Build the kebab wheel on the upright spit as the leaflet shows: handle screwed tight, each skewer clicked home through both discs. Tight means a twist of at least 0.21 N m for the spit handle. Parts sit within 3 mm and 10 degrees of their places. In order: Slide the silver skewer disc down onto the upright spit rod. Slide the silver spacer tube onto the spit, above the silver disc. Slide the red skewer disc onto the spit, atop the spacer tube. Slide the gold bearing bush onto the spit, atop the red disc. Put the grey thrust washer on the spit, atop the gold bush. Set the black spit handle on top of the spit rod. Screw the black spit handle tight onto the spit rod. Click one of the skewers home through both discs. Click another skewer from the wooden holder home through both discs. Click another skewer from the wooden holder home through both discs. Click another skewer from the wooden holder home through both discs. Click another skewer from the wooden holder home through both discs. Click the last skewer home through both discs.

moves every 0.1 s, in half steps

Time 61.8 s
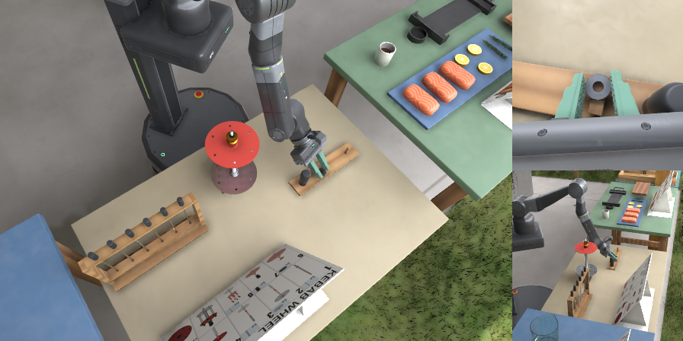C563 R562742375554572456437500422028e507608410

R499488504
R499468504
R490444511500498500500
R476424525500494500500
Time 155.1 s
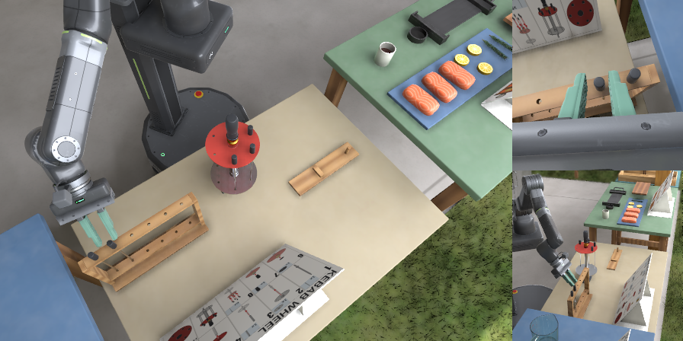C563 R424688304531575441411501454024e433585407

R502534500498500502500
R502524502
R502512502
R500502502
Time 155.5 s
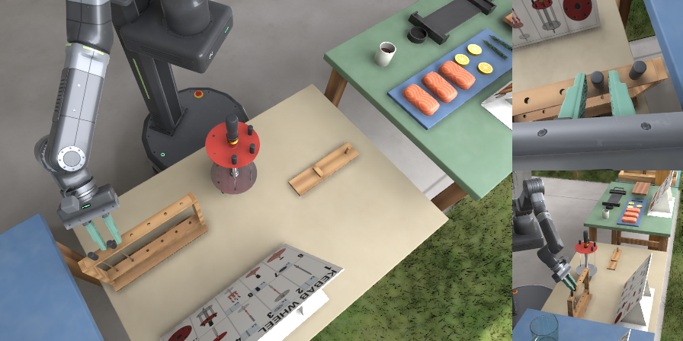C563 R425694303531574440411500454024e432588405

hold
hold
R502498502500500500476
hold
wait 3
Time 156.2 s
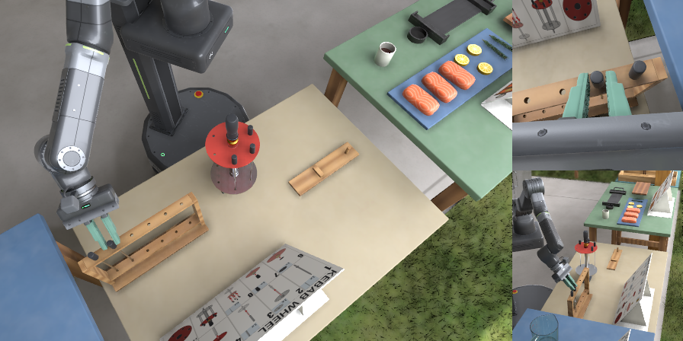C563 R424694304530574440411500454013e432588405

hold
R500496502
R500480502
R502458500
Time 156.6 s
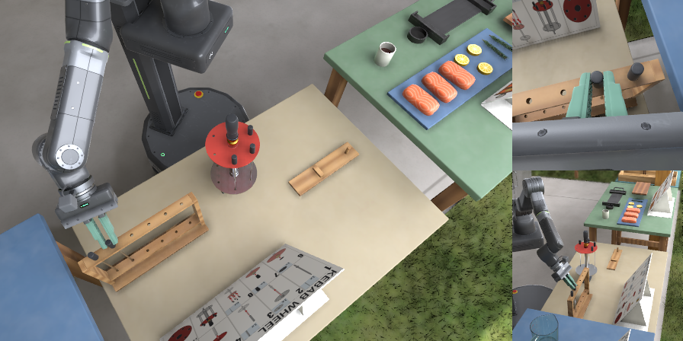C563 R424691303530574440411500455012e432588406

R502430502
R502412502
R500400502
R500396502
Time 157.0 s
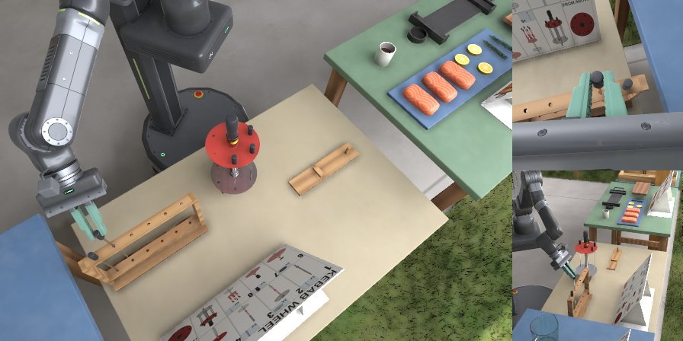C563 R424672303530574440411500454012e434579412

R502394502
R502394502
R502398500
R504406503
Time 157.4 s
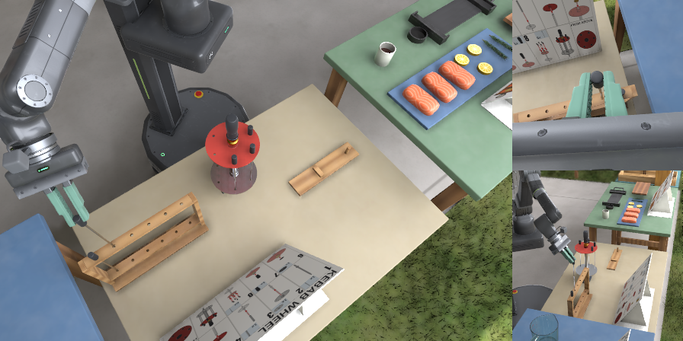C563 R424649304530574440411500455012e436571420

R512418512500498500500
R524430526500496500500
R546444545500492500500
R564454562500490500500
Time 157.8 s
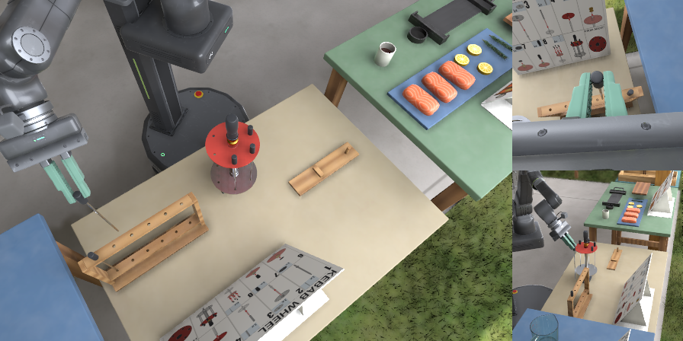C563 R432635311533574442413500451012e440564428

R570462571500488500500
R574472576500486500500
R576478576500486500500
R576482576500484500500
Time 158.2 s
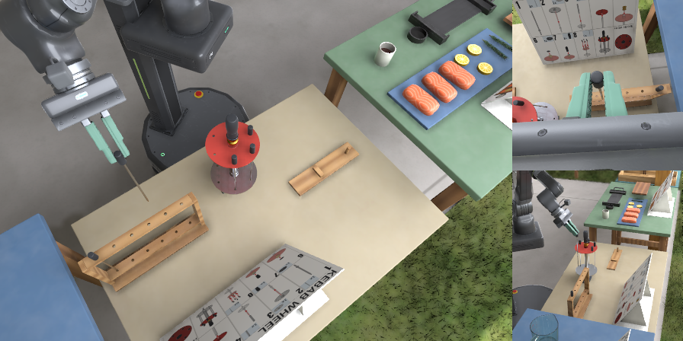C563 R448629327538574445418499442012e446554444

R576484576502482500500
R576486576502482498500
R578490576500482498500
R575494578500482500500
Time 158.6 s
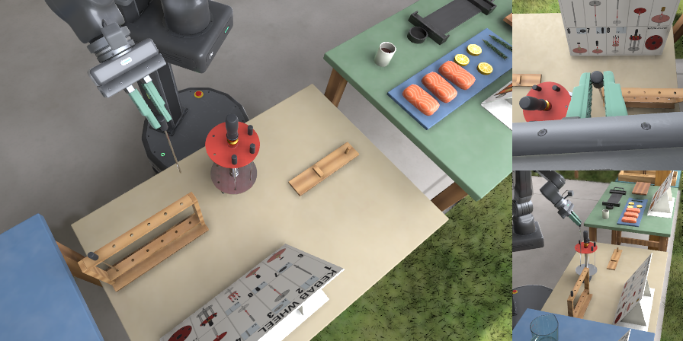C563 R465627344546574451427500432012e450549457

R575498578500482500500
R572506573500482500500
R558518559502484500500
R540528542502488500500
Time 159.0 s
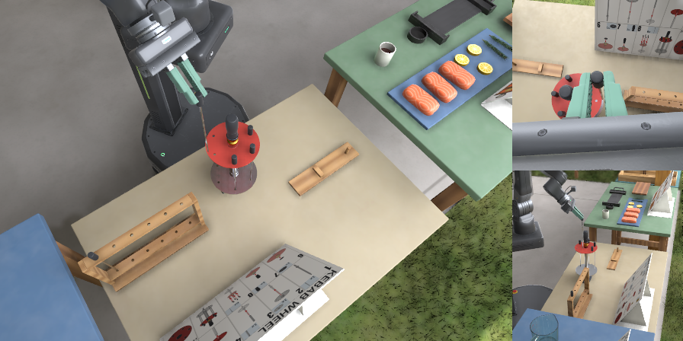C563 R478630358551574457435500424012e453546468

R523530524
R509526509500498498500
R501516504
hold
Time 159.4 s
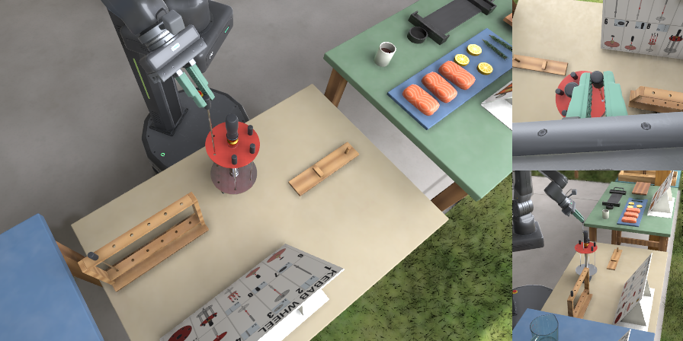C563 R480635360552574458437501422012e453546467

R500498502
hold
hold
R497502504
R497506506
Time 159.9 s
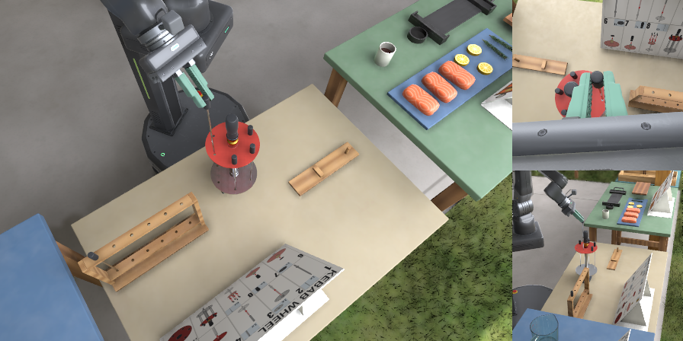C563 R480635360552574458437500422012e453546467

R499514504
R502520502
R502528502
R502538502
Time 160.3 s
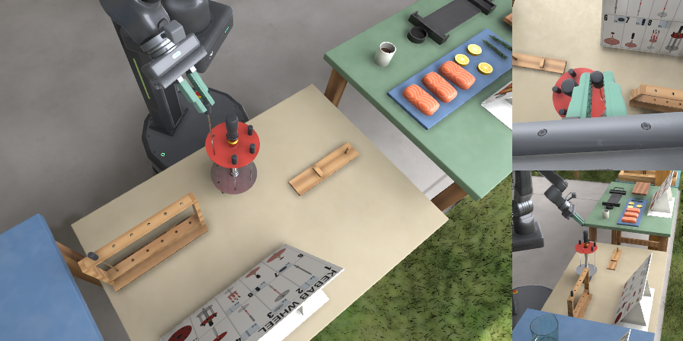C563 R480640360552574458437500422012e453546465

R500558502
R500578502
R502588502500500502500
R502590502
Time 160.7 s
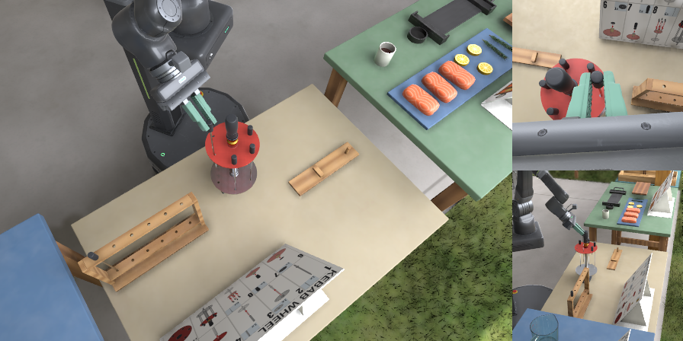C563 R480658360552575458437500422012e454549455

R501590504
R502586502
R500570502
R499554504
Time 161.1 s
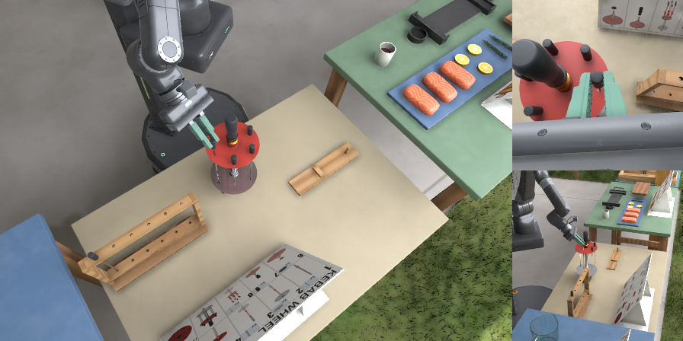C563 R480676360552575458437500422012e454555442

R499538504
R500530502
R500526502
R502526502
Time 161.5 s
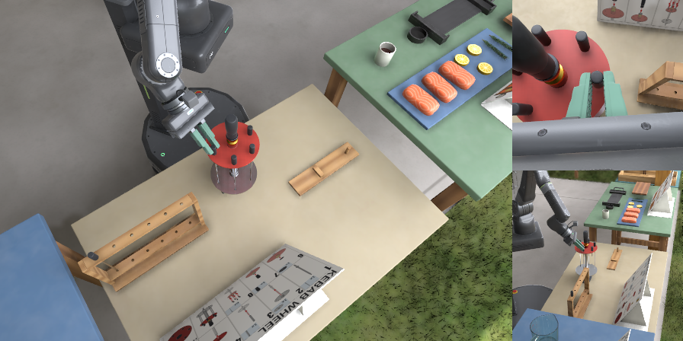C563 R480683360551575458437500422012e454558436

R502524502
R500520502
R499512504
R503504505
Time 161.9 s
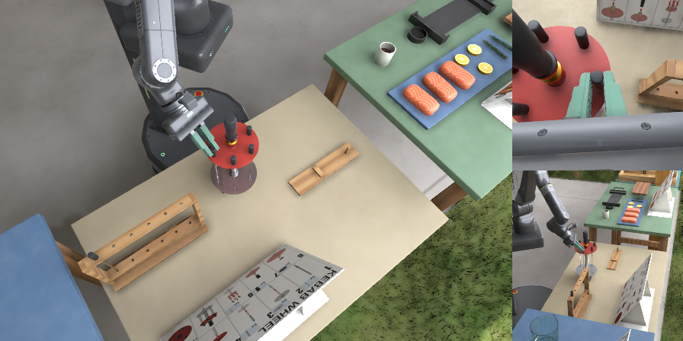C563 R479684360552574457437500423013e453560433

R504498503
R504492503
hold
hold
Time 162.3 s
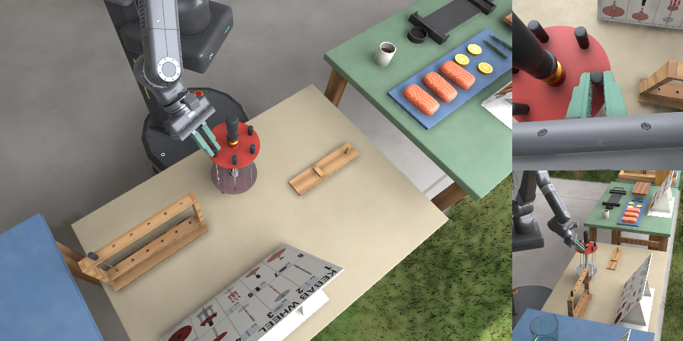C563 R480684360551575458437500422012e454560434

hold
R498492502500500498511
hold
hold
hold
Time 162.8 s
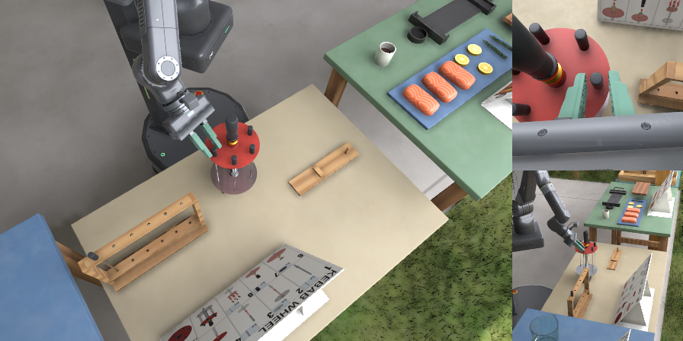C563 R480683360552575458437500422023e454559435

hold
hold
hold
hold
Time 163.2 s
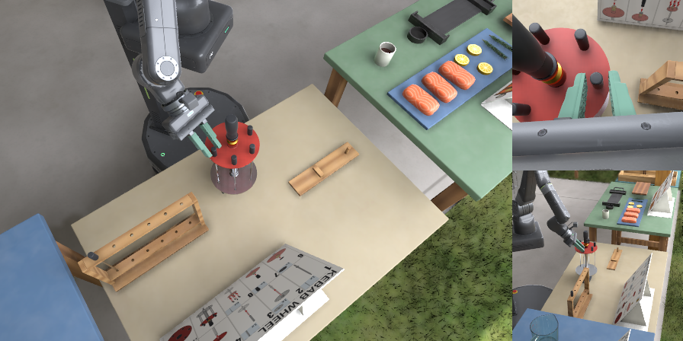C563 R480683360552575458437500422023e454559435

hold
R490486511
R479470517
R467462515498504500500
R455462503500510500500
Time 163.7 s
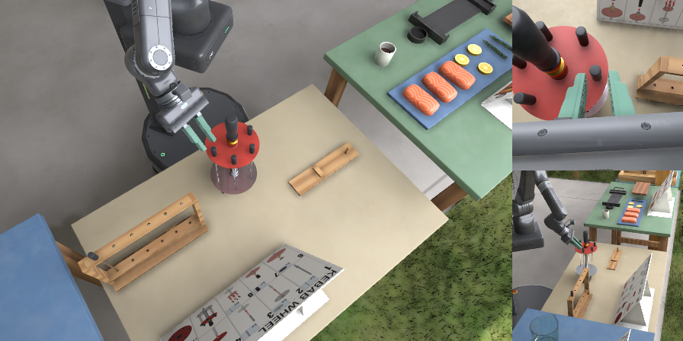C563 R477679362552574458437500423023e452556440

R441468477500514500500
R428478451500520500500
R425490434500522500500
R428496427498520500500
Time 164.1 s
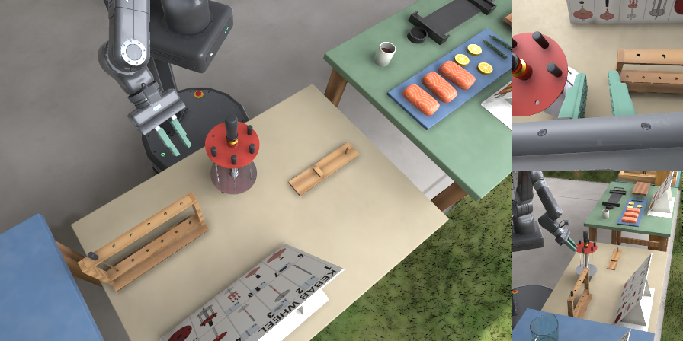C563 R461673352545574451426501433023e447556440

R431500423498520502500
R431504421500520502500
R433506421500518500500
R433508419498518500500
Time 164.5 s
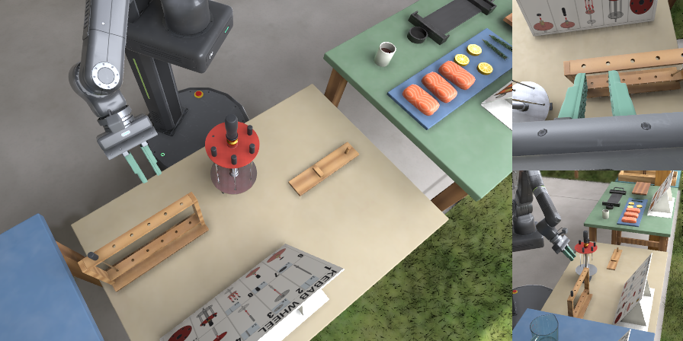C563 R445674335538574445417501444023e442563430

R435508420498518500500
R435510420498516500500
R437514420498516502500
R437516420498516502500
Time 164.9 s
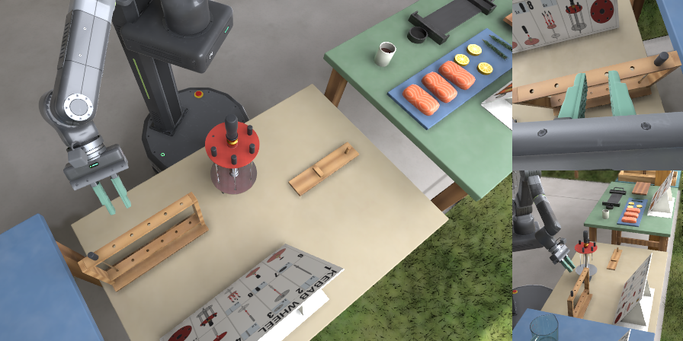C563 R431677316531574440411500454023e437572419

R439520420498514500500
R441526424498512500500
R451534438498510500500
R464540456498506502500
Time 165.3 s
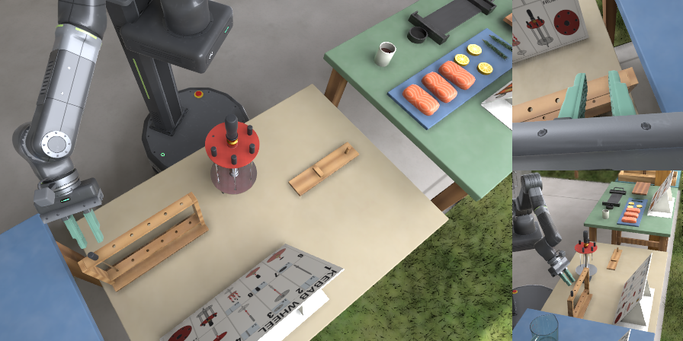C563 R419682301526573437408501462023e432585408

R481542477498504502500
R495542493
R502536500
R502526502
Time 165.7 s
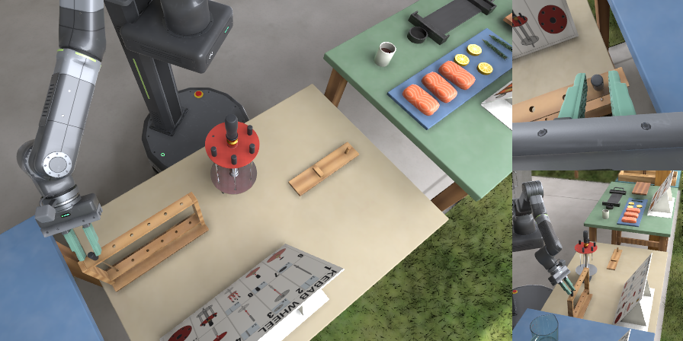C563 R415692297524573436407500464023e430592403

R502512502500500500500
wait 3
R500498502500500500476
hold
hold
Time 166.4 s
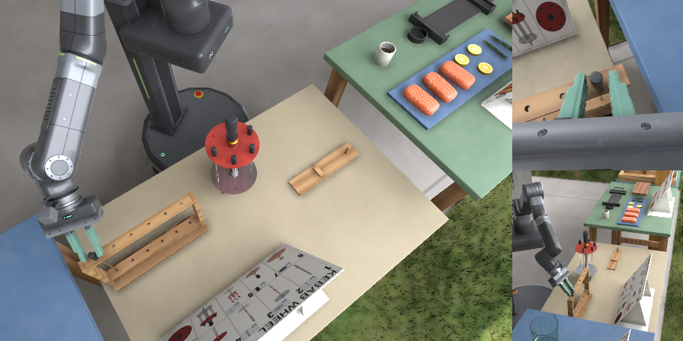C563 R415694297524573436407500464023e430593403

hold
hold
hold
R502488500
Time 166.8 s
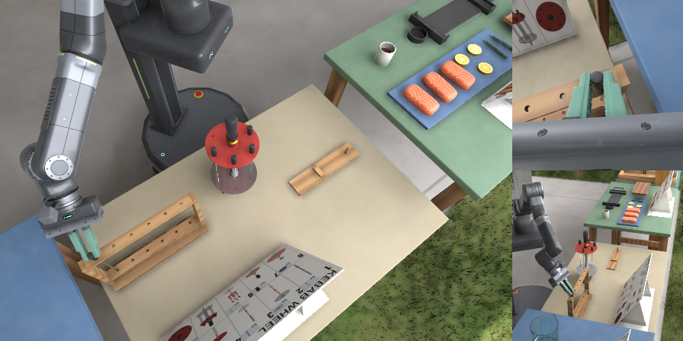C563 R415694297524573436407500464012e430593403

R502468500
R502440502
R502414502
R502398502
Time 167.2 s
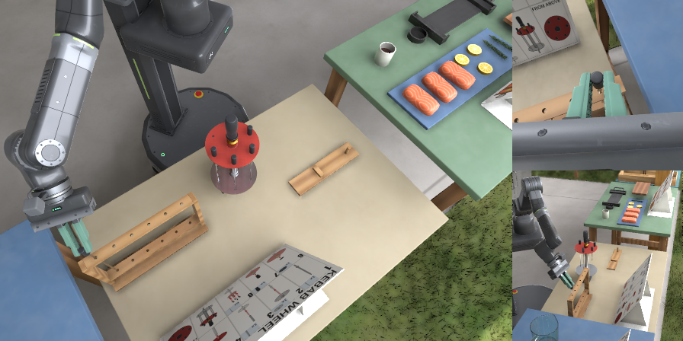C563 R415679297524573436407500464012e431587407

R502390502
R502388502
R500390500
R502390500
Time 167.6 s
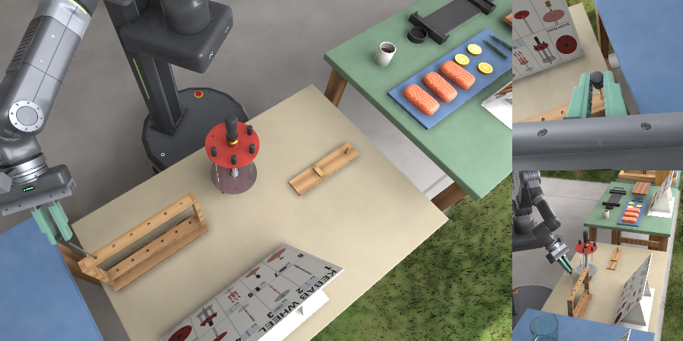C563 R415658297524573436407500464012e433577414

R504390503
R512396516500498500500
R526408532500496500500
R543424551500492500500
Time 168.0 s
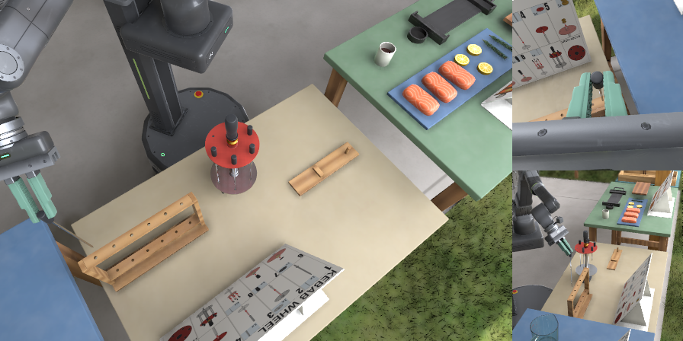C563 R419634301526573437407500462012e436569422

R558442569500490500500
R565458580500488500500
R570470583500486500500
R572480586500486500500
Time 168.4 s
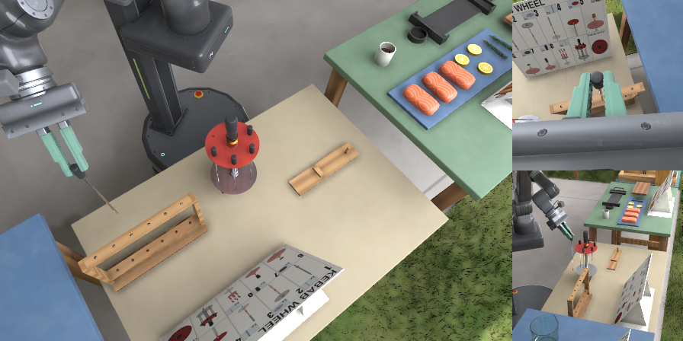C563 R434625318531573439411500454012e442557438

R572488588502486500500
R572492588502484500500
R574496586500482500500
R574498588500482498500
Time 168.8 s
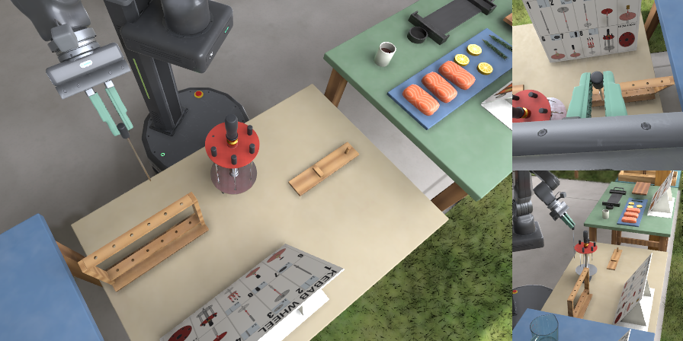C563 R449624337538573443417499444012e447549455

R573500590502482498500
R572502588502480500500
R572504588500480500500
R572508588500480500500
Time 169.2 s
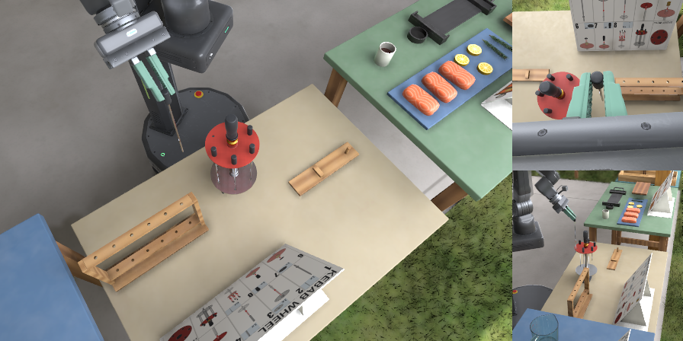C563 R465625357546573449426499433012e450545470

R572512588502478500500
R565520579502480500500
R551530562500484498500
R534534542500488498500
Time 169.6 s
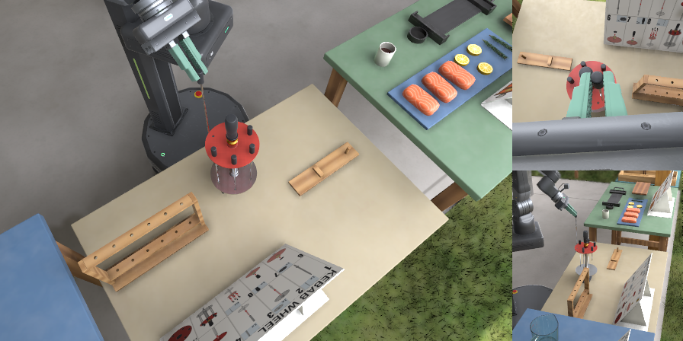C563 R478630372552573456436500423012e451544481

R515532520
R505524507
hold
hold
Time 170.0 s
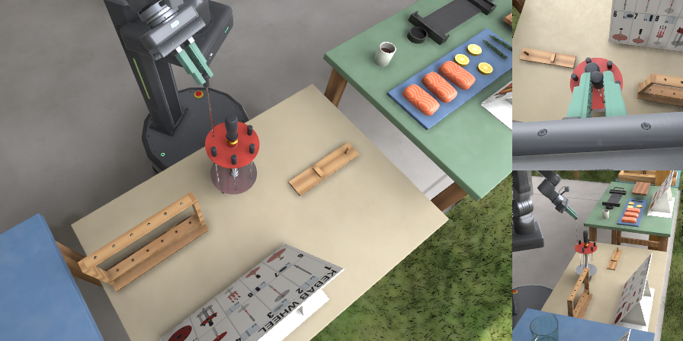C563 R479634373553573457437500422012e451544480

hold
R500510502
R500520502
R500526502
R500532502
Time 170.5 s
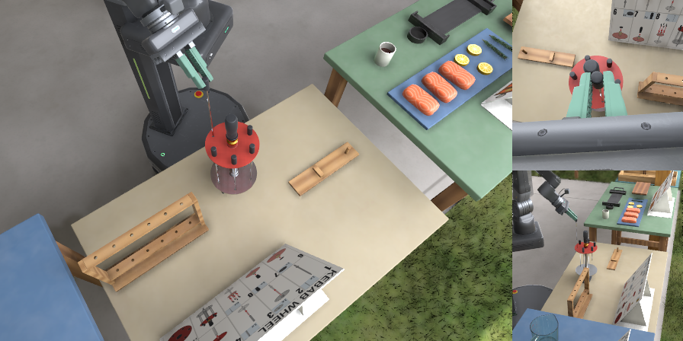C563 R479638374553573457437500422012e452544478

R502550502
R502570500
R500588500
R500594502
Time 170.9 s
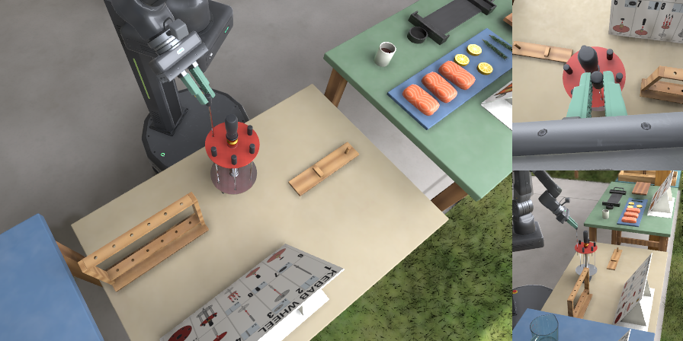C563 R479653373553573457437500422012e452546467

R500596502
R500592502
R500578502
R501562504
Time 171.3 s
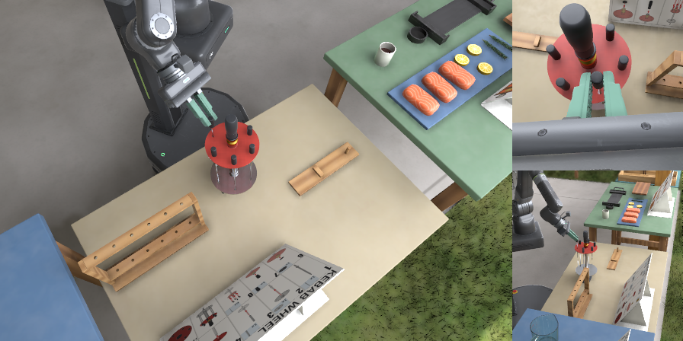C563 R479673373553573457437500422012e452551450

R499544504
R500532502
R502528502
R502528502
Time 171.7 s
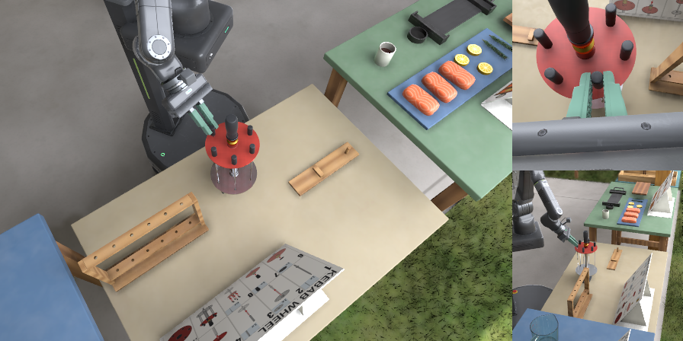C563 R478681373553573457437500422012e452555442

R500526502
R500522502
R502512502
R504506501
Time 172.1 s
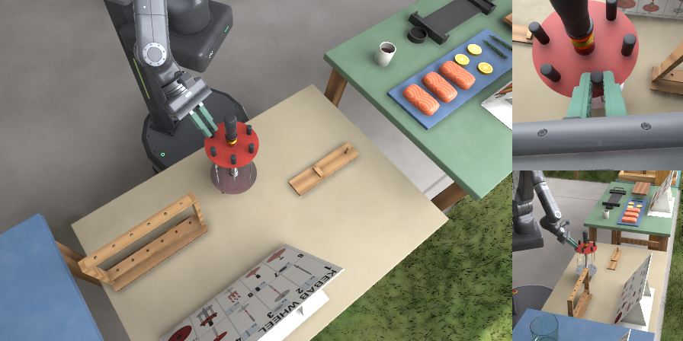C563 R478684374554572456437500422012e451556439

R504498499
R504494501
hold
R500494502
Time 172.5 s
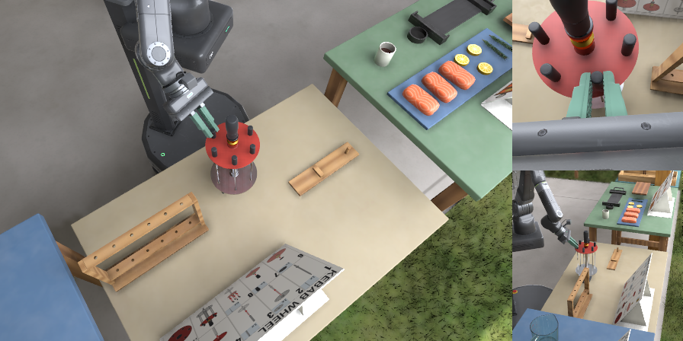C563 R479684373553573457437500422012e452556440

hold
hold
hold
R499494504500500500538
hold
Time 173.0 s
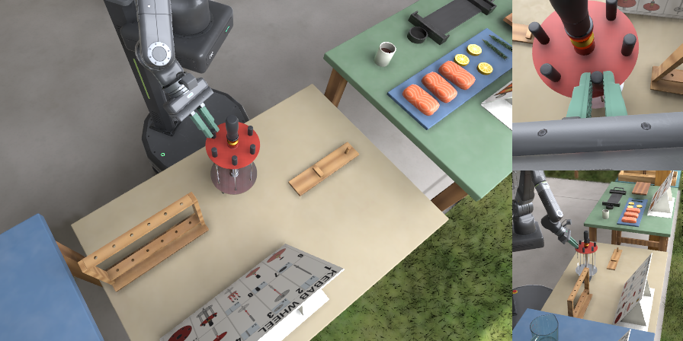C563 R479684373553573457437500422012e452556440

hold
hold
hold
hold
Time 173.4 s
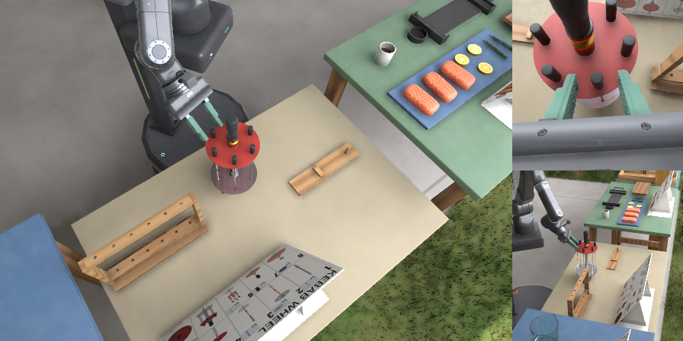C563 R479683373553573457437500422050e452556441

R498498502
R491486509
R481470519
R472448526
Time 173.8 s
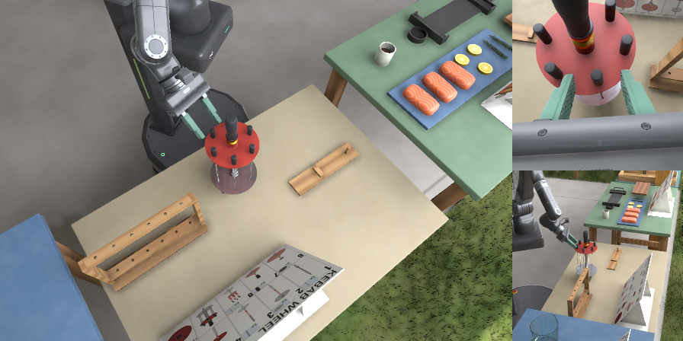C563 R476680375553573457437500422050e451554445

R467428529
R470412528
R474408522
R481416517
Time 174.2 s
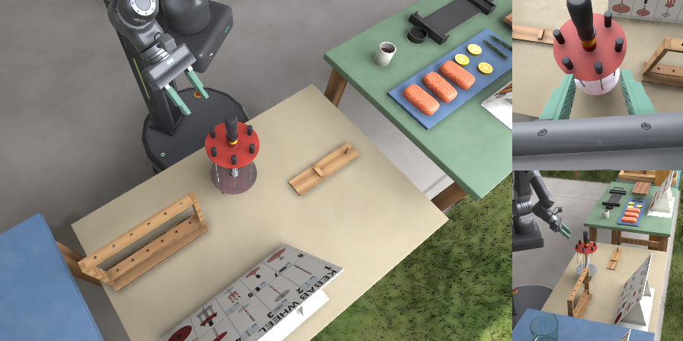C563 R469662381553573457437500422050e449546465

R486428514
R488446510
R493466509
R497484506
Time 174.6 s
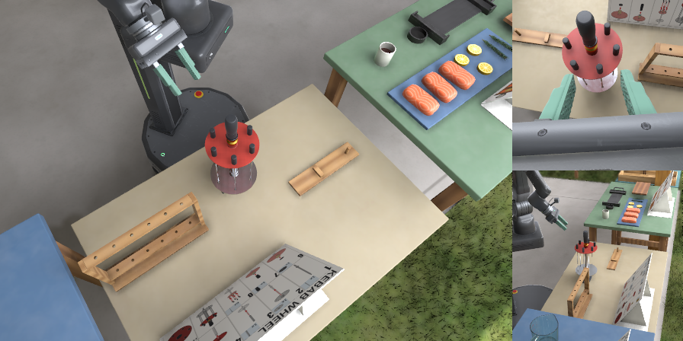C563 R467650383553573457437500422050e449544477

hold
hold
R502500500
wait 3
R502500500
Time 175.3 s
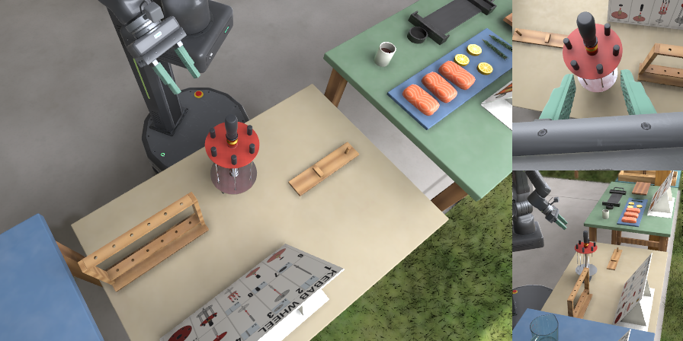C563 R467649383553573457437500422050e449544477

hold
hold
hold
hold
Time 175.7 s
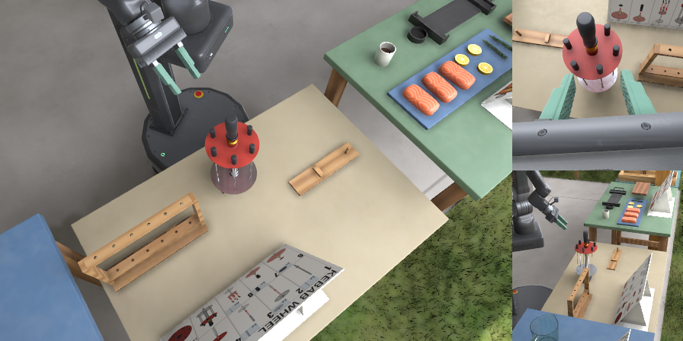C563 R467650383553573457437500422050e449544477

hold
hold
hold
hold
